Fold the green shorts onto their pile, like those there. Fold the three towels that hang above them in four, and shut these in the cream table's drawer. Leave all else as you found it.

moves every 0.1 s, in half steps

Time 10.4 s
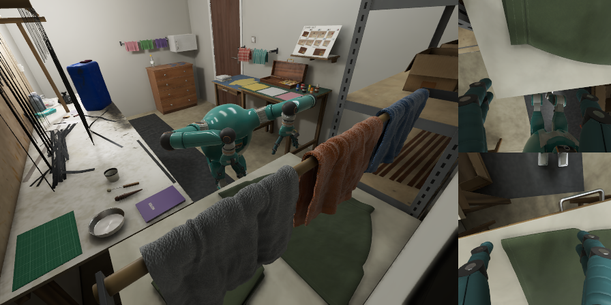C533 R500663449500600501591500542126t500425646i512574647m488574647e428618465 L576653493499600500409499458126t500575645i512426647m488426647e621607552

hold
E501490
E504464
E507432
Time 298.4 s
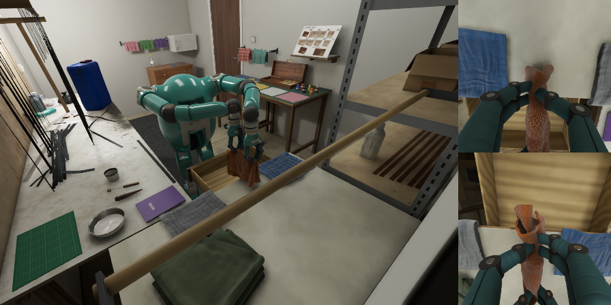C533 R510642478505600494573501568002t500491643i512510645m488511646e432589482 L528643452505600493419500441003t500510643i512491644m488489645e528577532

L499496504500500500500
R500500503
hold
hold
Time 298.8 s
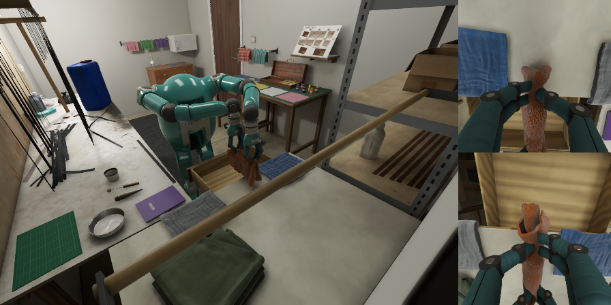C533 R510641479505600493573501569002t500491643i512510645m488511646e432589482 L528642453505600493419500441003t500510643i512491644m488490645e527577532

hold
hold
R500500500 L500500500
hold
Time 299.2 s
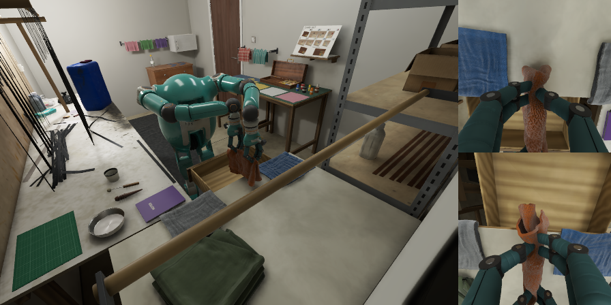C533 R510641479505600493573501569002t500491643i512510645m488511646e432589482 L528642453505600493419500441003t500510643i512491644m488490645e527577532

hold
hold
hold
hold
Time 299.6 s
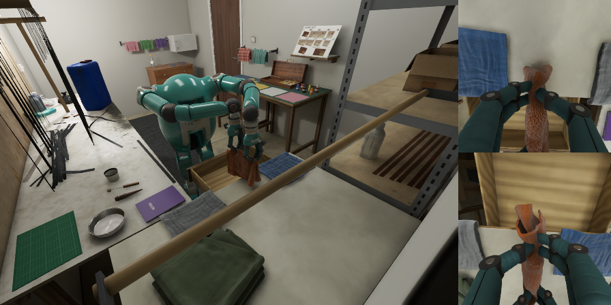C533 R510641479505600493573501569002t500491643i512510645m488511646e432589482 L528642453505600493419500441003t500510643i512491644m488490645e527577532

hold
hold
hold
hold
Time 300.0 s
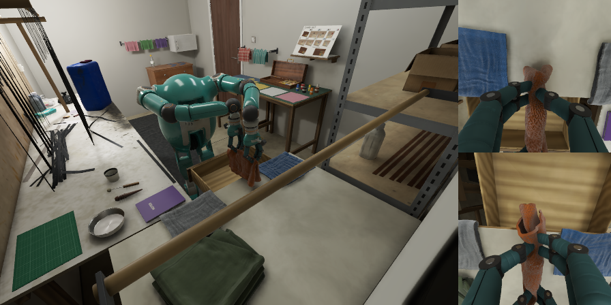C533 R510641479505600493573501569002t500491643i512510645m488511646e432589482 L528642453505600493419500441003t500510643i512491644m488490645e527577532

R493500505 L493500505
R485500508 L485500508
R471500514 L471500514
R457500521 L457500521
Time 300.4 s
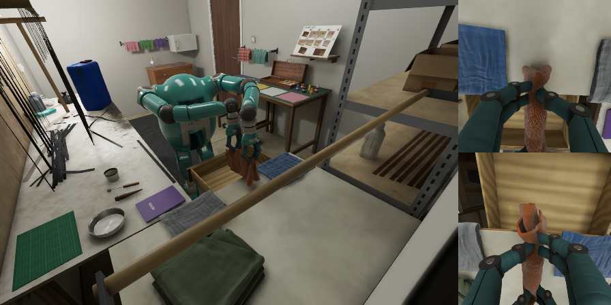C533 R506642481505600493573501569002t500491643i512510645m488511646e429590480 L524642455505600493419500441003t500510643i512491644m488490645e529576533

R443500527 L446500527
R437500532 L437500532
R435500533 L434502532
R435502530 L435502530
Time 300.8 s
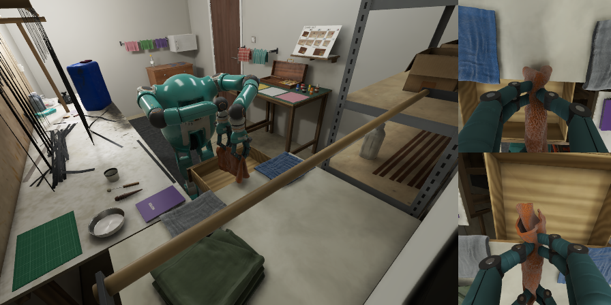C533 R493642487506600493573501569002t500491643i512510645m488511646e418592473 L511642461505600493419500441003t500510643i512491644m488490645e532573536

R438502527 L438502527
R443502524 L443502524
R449502521 L449502518
R453504517 L454502515
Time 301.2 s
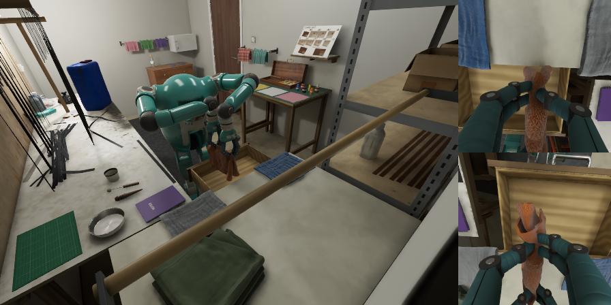C533 R481642492505600493573501569002t500491643i512510645m488511646e408593469 L499643466505600493419500441003t500510643i512491644m488490645e531571535

R459504509 L459502509
R465506506 L463506505
R469512502 L469512502
R472520499 L473518500
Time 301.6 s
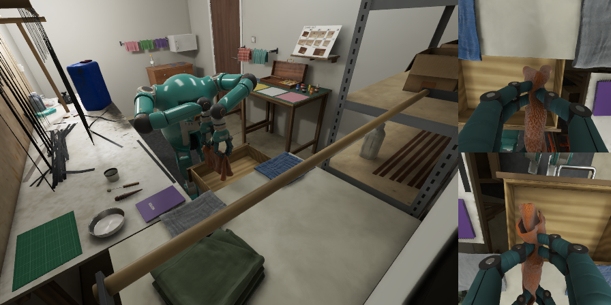C533 R473644494505600493573501569002t500491643i512510645m488511646e402595467 L491644468505600493419500441003t500510643i512491644m488490645e528571533

R474530499 L476530500
R474538499500502500500 L477540498
R477548498 L479548497
R479554497 L479552497
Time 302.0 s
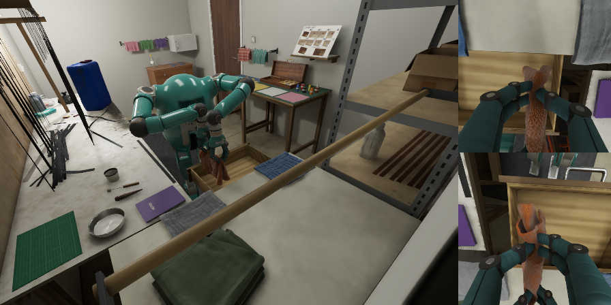C533 R467652493505600493573501568002t500491643i512510645m488511646e396600466 L486652468505600493419500441003t500510643i512491644m488490645e525575531

R480558498 L483558498
R484560497 L486558495
R487554496 L487552496
R490544496 L491542498
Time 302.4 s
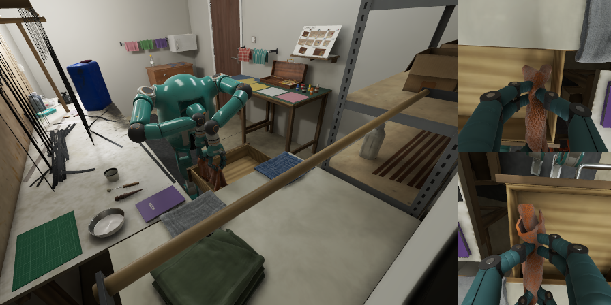C533 R464664493505600494573501568002t500491643i512510645m488511646e392607467 L482664467505600493419500441003t500510643i512491644m488490645e522583528

R494530497 L497528497
R496518499 L499518499
R499508499 L499508499
hold
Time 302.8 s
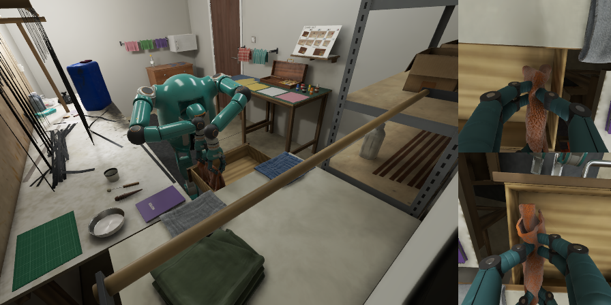C533 R463669492505600493573501568002t500491643i512510645m488511646e390609467 L481669467505600493419500441003t500510643i512491644m488490645e521585527

hold
hold
hold
hold
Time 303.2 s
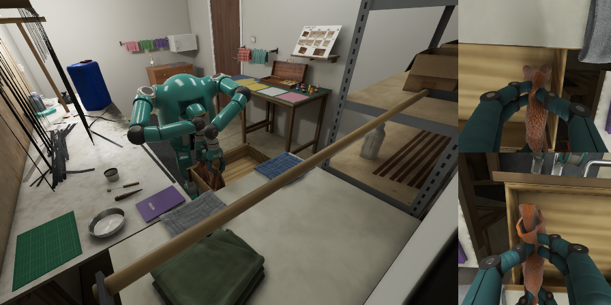C533 R463669492505600493573501568002t500491643i512510645m488511646e390609467 L481669467505600493419500441003t500510643i512491644m488490645e521585527

R500498500 L501498499
hold
R500498500 L501498499
hold
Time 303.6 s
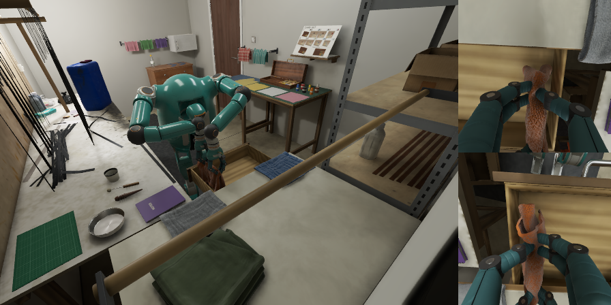C533 R463669492505600493573501568002t500491643i512510645m488511646e390609467 L481669466505600493419500441003t500510643i512491644m488490645e521585527

hold
hold
hold
R500502500499500501500
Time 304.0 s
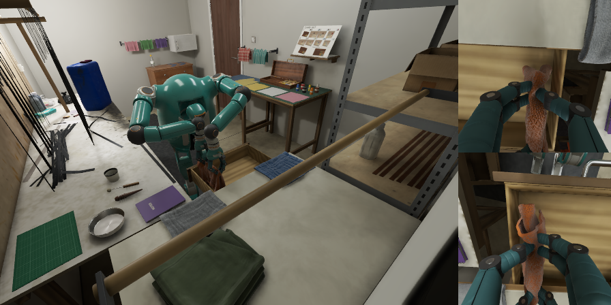C533 R463668492505600493573501568002t500491643i512510645m488511646e390609467 L481668466505600493419500441003t500510643i512491644m488490645e521585527

R500504500 L501504499
R501508501499500501500 L503508500499502501500
R503512503499500501500 L504514501497502503500
R506516503497500503500 L506518503497500503500
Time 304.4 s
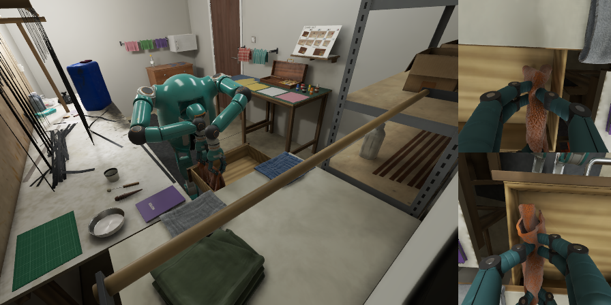C533 R463670492504600492573502568002t500491643i512510645m488511646e392610468 L482670466504600492419499442003t500510643i512491644m488490645e521586528

R507520504497500503500 L507520504497500503500
R509524505496500504500 L509522505496500504500
R510524507496500504500 L512526508497500506500
R513526509496500504500 L515528511497500506500m500515494e518508510
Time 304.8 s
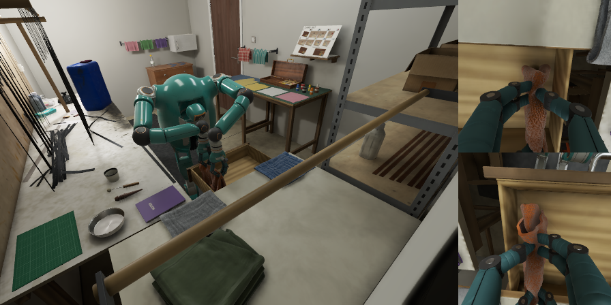C533 R465675493501599490573506568002t500491643i512510645m488511646e396612469 L484675468501600490419495441003t500510643i512491644m488490645e525589530

R516528512496500504500t500518490 L516526512496500504500
R521528516497500506500 L519526515496500504500
R524528519497500506500 L525530517497500506500
R526528518496500504500 L526530518496502507500
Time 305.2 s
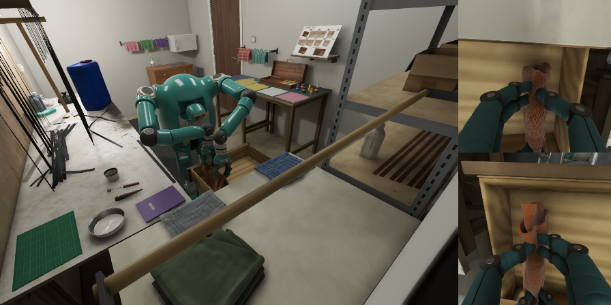C533 R469681496497599488573511567002t500491643i512510645m488510646e403615472 L488681470497599488419490442003t500510643i512491644m488490645e530591533

R526530518495500506500 L526530518495500506500
R525532520495500506500 L525532520496500504500
R525532520496500504500 L525532520496500504500
R525532520496500504500 L528532520496502504500
